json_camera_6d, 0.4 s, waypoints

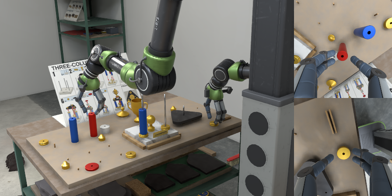R 288 85 1540, 4 95 31, 42 27 -87, 45, tips 0 -32 145, 12 31 146, -12 31 147. L -227 47 1457, 4 95 32, -96 -5 26, 37, tips 0 27 145, 12 -27 147, -12 -27 146. Base. Camera 638, -4 -95 -32
{"right": {"position": [0.288, 0.085, 1.540], "rotation": [0.907, -0.170, 0.387, 0.420, 0.268, -0.867], "gripper": 0.045, "thumb": [0.000, -0.032, 0.145], "index": [0.012, 0.031, 0.146], "middle": [-0.012, 0.031, 0.147]}, "left": {"position": [-0.227, 0.047, 1.457], "rotation": [-0.263, 0.320, -0.910, -0.964, -0.048, 0.262], "gripper": 0.037, "thumb": [0.000, 0.027, 0.145], "index": [0.012, -0.027, 0.147], "middle": [-0.012, -0.027, 0.146]}, "base": [0.000, 0.000, 0.000]}

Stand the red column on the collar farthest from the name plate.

{"right": {"position": [0.288, 0.085, 1.540], "rotation": [0.907, -0.169, 0.387, 0.420, 0.268, -0.867], "gripper": 0.045, "thumb": [0.000, -0.032, 0.145], "index": [0.012, 0.030, 0.146], "middle": [-0.012, 0.031, 0.146]}, "left": {"position": [-0.225, 0.075, 1.467], "rotation": [-0.263, 0.321, -0.910, -0.964, -0.048, 0.262], "gripper": 0.037, "thumb": [0.000, 0.028, 0.145], "index": [0.012, -0.027, 0.147], "middle": [-0.012, -0.026, 0.146]}, "base": [0.000, 0.000, 0.000]}
